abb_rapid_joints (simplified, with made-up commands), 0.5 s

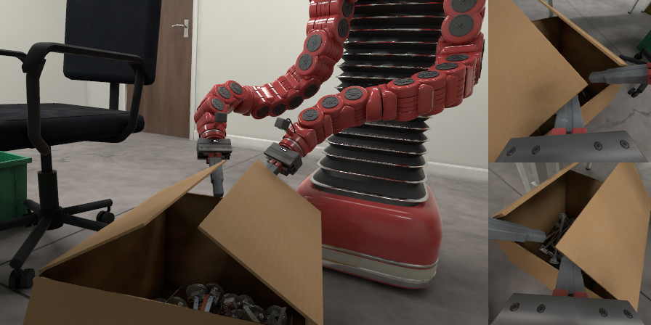R joints 23 4 18 21 78 -26 113, 554 -290 301, 56 45 -69, 63 -78 0, 0. L joints -99 -2 34 17 -160 17 88, 539 -217 306, 68 -37 -63, -34 -92 18, 0. Torso joints 242. Camera 1187 50 540, -89 -39 -23, -42 91 7
T_ROB_R: MoveAbsJ [22.8,3.6,18.1,21.3,77.8,-25.6,112.9], v10, fine, tool0;
T_ROB_R: g_MoveTo 0.0;
T_ROB_L: MoveAbsJ [-99.4,-1.8,33.6,17.4,-159.6,17.3,87.9], v10, fine, tool0;
T_ROB_L: g_MoveTo 0.0;
Set_torso [241.7];

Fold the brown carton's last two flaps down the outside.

T_ROB_R: MoveAbsJ [27.5,4.7,22.6,24.3,78.3,-25.7,135.5], v200, fine, tool0;
T_ROB_R: g_MoveTo 0.5;
T_ROB_L: MoveAbsJ [-62.5,-0.9,31.8,30.2,-159.7,28.1,80.5], v300, fine, tool0;
